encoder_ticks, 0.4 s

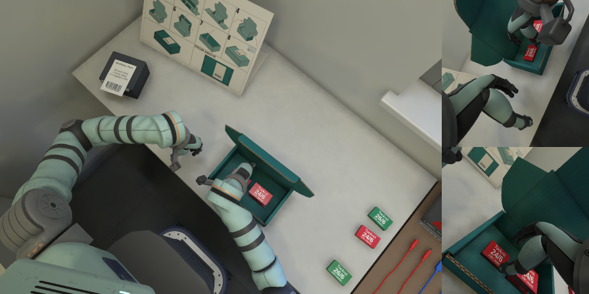R joints 48 11 -54 100 46 -116 102, 456 44 72, 0 0 -100, 100 7 0, 52, tips 12 7 104, 18 72 105, 3 72 105. L joints 34 43 -24 125 106 -140 88, 380 199 127, -40 14 -91, -85 31 42, 54, tips 13 -6 105, 18 -73 106, 3 -73 105. Torso joints 255. Base. Camera 262 -49 1058, 21 19 -96, 69 -73 1
2595,2171,1438,3182,2566,731,3213,52,12,7,104,18,72,105,3,72,105,2432,2540,1777,3474,3257,454,3055,54,13,-6,105,18,-73,106,3,-73,105,255,0,0,2048

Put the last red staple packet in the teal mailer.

2543,2281,1544,3359,2685,614,3197,53,12,7,104,18,72,105,3,72,105,2432,2539,1776,3473,3257,453,3055,54,13,-6,105,18,-72,106,3,-72,105,255,0,0,2048
